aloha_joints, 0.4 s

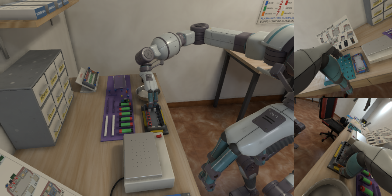R joints 112 78 -84 101 123 -64 -67, 648 -399 45, 2 6 -100, 18 98 6, 17, tips 21 40 153, 34 76 155, 9 78 154. L joints 118 55 -58 127 66 -98 63, 665 189 271, 0 0 -100, -100 0 0, 119, tips 22 14 152, 30 -130 154, 6 -130 154. Torso joints 291. Base. Camera 925 360 621, -26 -79 -56, -95 31 0
[2.054, 0.959, -1.018, 2.209, 1.158, -1.716, 1.097, 1.00, 0.022, 0.014, 0.152, 0.030, -0.130, 0.154, 0.006, -0.130, 0.154, 1.960, 1.361, -1.465, 1.771, 2.144, -1.109, -1.175, 0.14, 0.021, 0.040, 0.153, 0.034, 0.076, 0.155, 0.009, 0.078, 0.154, 0.291, 0.000, 0.000, 0.000]

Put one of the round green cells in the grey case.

[2.054, 0.959, -1.018, 2.210, 1.158, -1.716, 1.097, 1.00, 0.022, 0.014, 0.152, 0.030, -0.130, 0.154, 0.006, -0.130, 0.154, 1.963, 1.362, -1.461, 1.773, 2.144, -1.115, -1.170, 0.18, 0.021, 0.037, 0.153, 0.033, 0.078, 0.155, 0.009, 0.079, 0.154, 0.291, 0.000, 0.000, 0.000]
